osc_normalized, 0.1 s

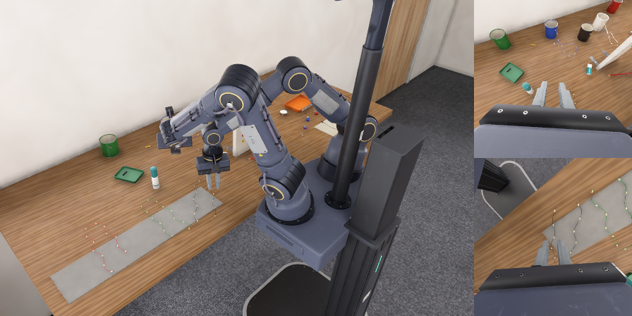R 329 240 98, -1 1 -100, 50 87 1, 17. L 475 285 221, 58 -40 -70, -57 -82 0, 23. Base. Camera -467 909 1011, 57 -56 -61, -70 -72 1

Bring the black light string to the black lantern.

[0.012, -0.002, -0.004, 0.000, 0.003, 0.000, 0.70, 0.013, -0.002, -0.006, 0.000, 0.000, 0.000, 0.58, 0.005, 0.000, 0.001]
